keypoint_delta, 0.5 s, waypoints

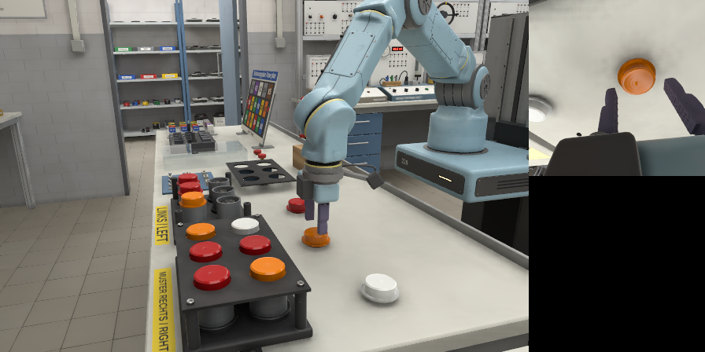R 95 288 656, -1 100 1, -24 -1 97, 55. Base. Camera 335, -1 28 96, 100 3 0

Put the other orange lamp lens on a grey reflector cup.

R500523504500500500499501500 B500500500
